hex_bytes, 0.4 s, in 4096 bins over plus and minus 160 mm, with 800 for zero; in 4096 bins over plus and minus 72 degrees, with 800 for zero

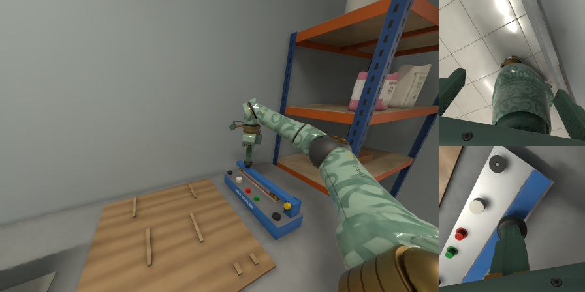R 128 275 583, -1 100 1, 33 0 94, 0. L -369 360 -222, 5 100 -4, 25 3 97, 110. Base. Head -46 20. Camera 423, 0 35 94, 100 0 0

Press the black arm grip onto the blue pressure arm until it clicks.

8007F987A800800800FFF7FD7FE7FF800800800000800800800800800
